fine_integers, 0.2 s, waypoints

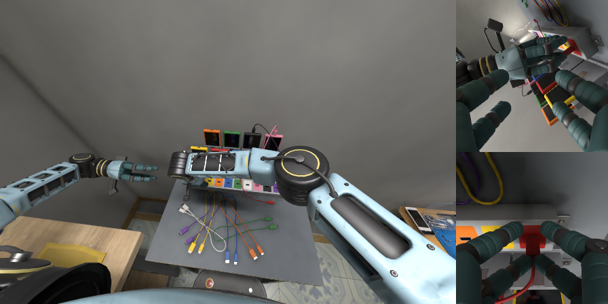R 450 179 64, 36 1 -93, -1 100 0, 15, tips 19 -16 131, 19 16 131, -19 9 129, -19 -7 128. L 406 333 151, 11 -97 -21, 58 23 -78, 43, tips 19 30 131, 19 -29 131, -19 -30 131, -19 30 131. Base. Camera 131 13 620, 66 8 -75, 13 -99 0
44976,17876,6380,-176,27779,80,1488,1858,-1554,13110,1857,1554,13142,-1857,878,12915,-1857,-707,12833,40579,33287,15068,5575,20625,-16064,4290,1853,2967,13107,1857,-2943,13095,-1857,-2980,13129,-1857,2963,13142,0,0,0

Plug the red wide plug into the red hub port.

45155,17878,5619,-206,27875,-69,1434,1858,-1547,13113,1857,1542,13146,-1857,-1229,11715,-1857,1353,11594,40595,33279,15059,5570,20627,-16067,4324,1852,2994,13110,1857,-2965,13098,-1857,-3038,13056,-1857,3041,13187,1,0,0
